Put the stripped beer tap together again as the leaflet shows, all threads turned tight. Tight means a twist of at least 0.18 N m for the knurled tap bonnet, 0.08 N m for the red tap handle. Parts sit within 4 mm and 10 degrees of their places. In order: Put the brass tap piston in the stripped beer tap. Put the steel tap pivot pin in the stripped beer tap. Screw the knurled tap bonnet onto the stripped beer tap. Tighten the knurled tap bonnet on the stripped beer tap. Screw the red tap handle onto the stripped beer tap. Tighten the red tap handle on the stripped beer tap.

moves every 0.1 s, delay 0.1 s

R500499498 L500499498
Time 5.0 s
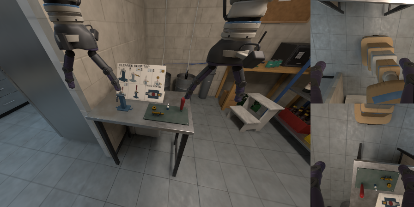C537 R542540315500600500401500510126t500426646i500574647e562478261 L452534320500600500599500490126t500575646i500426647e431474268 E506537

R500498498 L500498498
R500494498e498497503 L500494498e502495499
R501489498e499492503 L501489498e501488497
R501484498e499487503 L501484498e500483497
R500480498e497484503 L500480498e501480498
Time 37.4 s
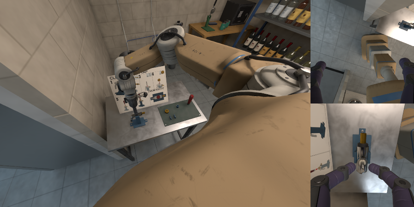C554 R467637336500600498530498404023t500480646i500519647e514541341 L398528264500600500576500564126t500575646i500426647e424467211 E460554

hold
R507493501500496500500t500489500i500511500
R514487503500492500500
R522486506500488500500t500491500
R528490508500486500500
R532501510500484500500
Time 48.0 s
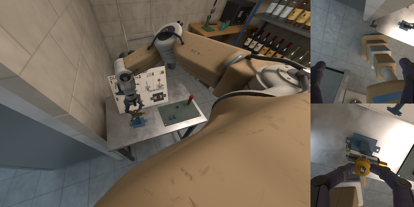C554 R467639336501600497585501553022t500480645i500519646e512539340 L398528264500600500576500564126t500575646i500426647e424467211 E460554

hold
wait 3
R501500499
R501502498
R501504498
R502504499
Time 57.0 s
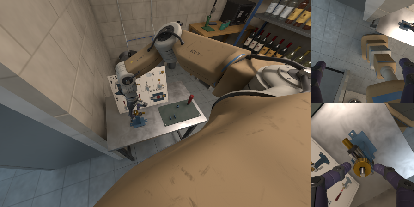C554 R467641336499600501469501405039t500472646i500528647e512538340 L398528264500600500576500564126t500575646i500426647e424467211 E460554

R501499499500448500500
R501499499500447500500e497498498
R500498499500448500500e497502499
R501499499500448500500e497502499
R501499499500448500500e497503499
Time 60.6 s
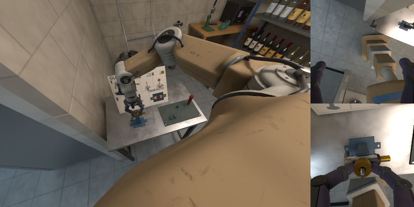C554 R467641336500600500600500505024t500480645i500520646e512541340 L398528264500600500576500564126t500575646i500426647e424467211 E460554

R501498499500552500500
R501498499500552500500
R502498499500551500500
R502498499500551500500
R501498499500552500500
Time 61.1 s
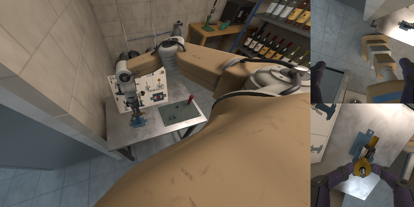C554 R467641336500600500560500420024t500480645i500521646e515547340 L398528264500600500576500564126t500575646i500426647e424467211 E460554

R501498499500552500500e497503498
R501498499500552500500e495499498
R501498499500553500500e497497499
R501498499500551500500
R501498499500551500500e498500499
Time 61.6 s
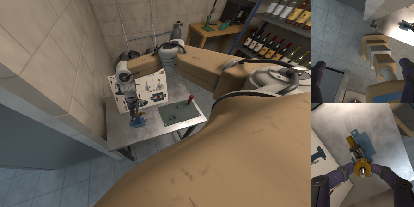C554 R467641336500600501468500405024t500480645i500521646e515549340 L398528264500600500576500564126t500575646i500426647e424467211 E460554

R501498499500553500500e496497499
R501498499500551500500
R501498499500552500500e496500498
R501498499500552500500
R501498499500552500500e497499499
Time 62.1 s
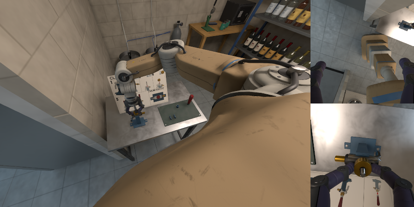C554 R467642336500600500403501474024t500480645i500521646e515550340 L398528264500600500576500564126t500575646i500426647e424468211 E460554

R501498499500552500500e496499499
R501498499500553500500e497498499
R501498499500552500500
R501498499501549500500
R501498499501531500500
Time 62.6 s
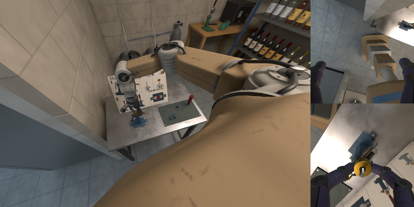C554 R467642336501600500424501565024t500480645i500521646e515550340 L398528264500600500576500564126t500575646i500426647e424467211 E460554

R501497499500511500500
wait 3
Rt500519492i500472488
Rt500507498i500490497
Rt500499500i500501500
R501498499500499500500t500497500i500503500
R501498499500492500500t500496500i500504500
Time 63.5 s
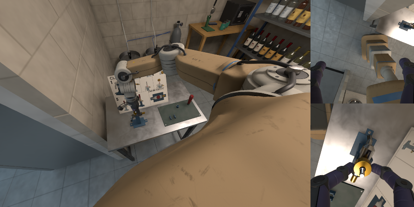C554 R467642336501600500437501578026t500479646i500522646e516552339 L398528264500600500576500564126t500575646i500426647e424467211 E460554

R501499499500483500500t500494500i500506500
R501499499500467500500i500504500
R501498499500453500500e495489500
R501498499500447500500
R501498498500445501500
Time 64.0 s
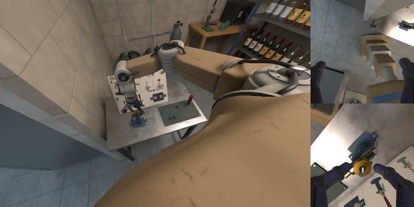C554 R467641336501600500409501541039t500472646i500528647e515549340 L398528264500600500576500564126t500575646i500426647e424467211 E460554

R501498498500446501500
R501498499500445500500e494488499
R500499499500446500500
R500499499500445500500
R501498499500445500500
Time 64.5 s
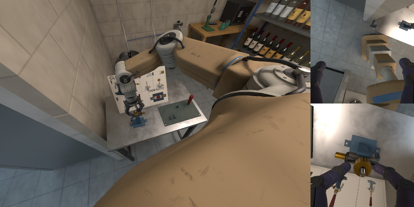C554 R467641336500600501418500443040t500472646i500528646e513543340 L398528264500600500577500564126t500575646i500426647e424467212 E460554

R501498499500445500500e492486496
R501498499500446500500
R501498499500445500500
R501498498500445500500e495496498
R501498499500445500500e499501499
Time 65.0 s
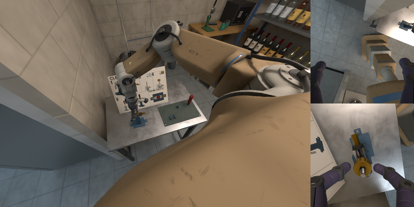C554 R467642336500600500507500400040t500472646i500528646e510537339 L398528264500600500576500564126t500575646i500426647e423467211 E460554

R501498499500445500500
R501499499500447500500e497500498
R501499499500446500500e500503499
R502499499500446500500
R501498499500445501500e499500500
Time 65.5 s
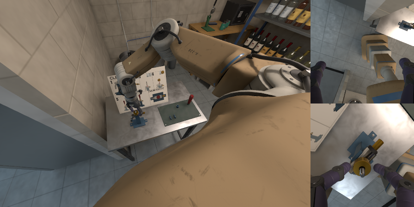C554 R467641336500600500589500454040t500472646i500528646e510536338 L398528264500600500576500564126t500575646i500426647e424467211 E460554

R501498499500446501500e501503501
R501499499500446500500e500504499
R501499499501445500500e497503499
R501498499500446500500e499500498
R501498499500445500500e497500499
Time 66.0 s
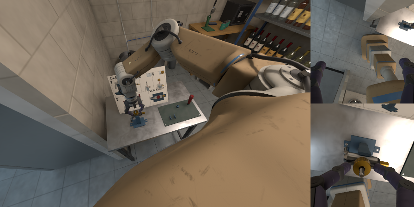C554 R467641336500600500585500552040t500472646i500528646e510536338 L398528264500600500576500564126t500575646i500426647e424467211 E460554

R500498499500445500500
R501498499500449500500
R501498499500469501500
R501499499500488501500
hold
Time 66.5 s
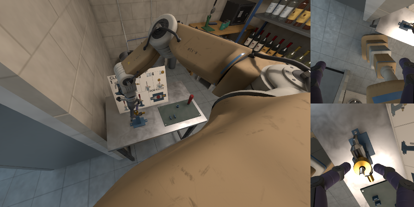C554 R467641336500600500513500599040t500472646i500528646e508533337 L398528264500600500577500564126t500575646i500426647e424467212 E460554

hold
Rt500505500i500495500
R501498499500501500500
Rt500505500i500495500
R501499499500501500500t500505500i500495500
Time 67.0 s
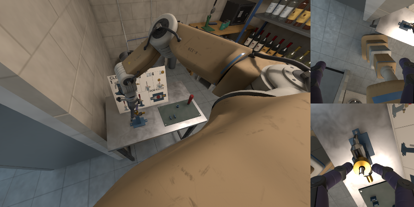C554 R467641336500600500512500599031t500476646i500524646e508533337 L398528264500600500576500564126t500575646i500426647e424467212 E460554

Rt500505500i500495500
Rt500499500i500499500
R501498499500501500500t500509497i500487496
R501499499500505500500t500519492i500473488
R501499499500522500500t500526488i500464481
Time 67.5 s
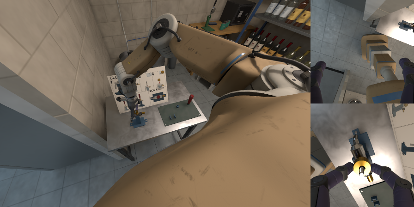C554 R467641336500600500514500599025t500479646i500520646e508533338 L398528264500600500576500564126t500575646i500426647e424467212 E460554

R501499499500541500500
R501499499500550500500t500525489
R501499499500551500500
R501499499500553500500
R501499499500552500500
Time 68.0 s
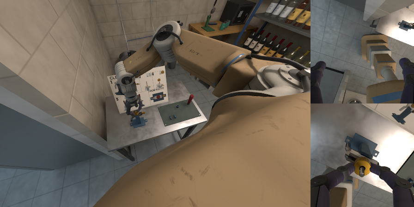C554 R467641336500600500581500559022t500480645i500519646e511538339 L398528264500600500576500564126t500575646i500426647e424467212 E460554

R501499499500551500500
R501499499500552500500
R501499499500552500500
R501499499500552500500
R501499499500552499500
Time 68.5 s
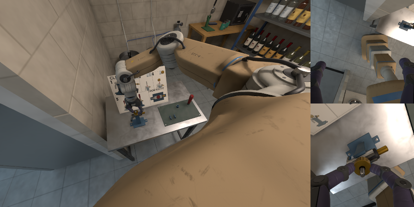C554 R467641336500600500594500466022t500480645i500519646e514544340 L398528264500600500576500564126t500575646i500426647e424467212 E460554

R501499499500553499500
R501499499501553500500
R501499499501552500500e499504498
R501499499500551500500
R501499499500551500500e500500499
